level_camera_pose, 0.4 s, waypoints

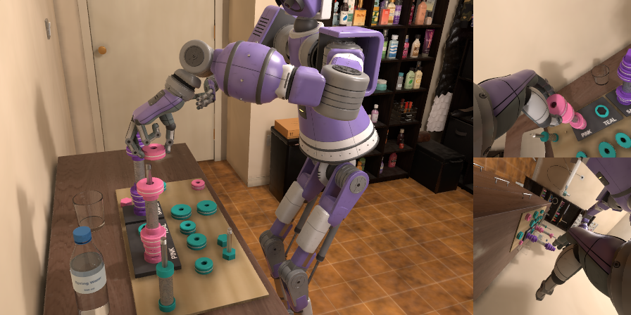R -161 473 1514, -80 15 -59, 59 0 -81, 96, tips 15 -12 123, 21 106 124, 4 106 125, -13 107 122. L -173 368 824, 1 100 1, 95 -1 32, 41, tips 15 -18 124, 24 -74 125, 6 -73 125, -10 -43 56. Base. Camera 677, 1 42 91, 100 -3 0
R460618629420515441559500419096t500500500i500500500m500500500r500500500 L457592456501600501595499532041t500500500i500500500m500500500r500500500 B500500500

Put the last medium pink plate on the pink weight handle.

R460618628 L454593453500600501595499533026t503472493i498515497m500513496r500501501 B499500500
